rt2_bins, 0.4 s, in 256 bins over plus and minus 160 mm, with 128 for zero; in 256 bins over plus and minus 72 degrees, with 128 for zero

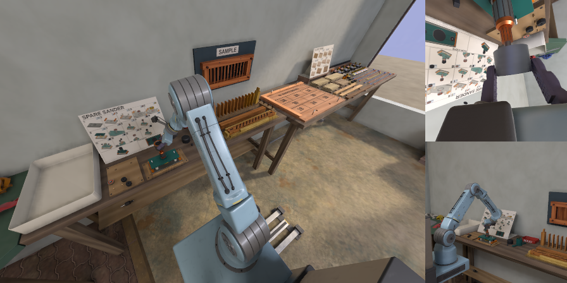R 628 84 159, 29 66 -70, -91 41 0, 48. Base. Camera 9 141 686, 61 -38 -70, -53 -85 0

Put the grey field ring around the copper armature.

0 130 128 102 128 129 128 104 128 128 128
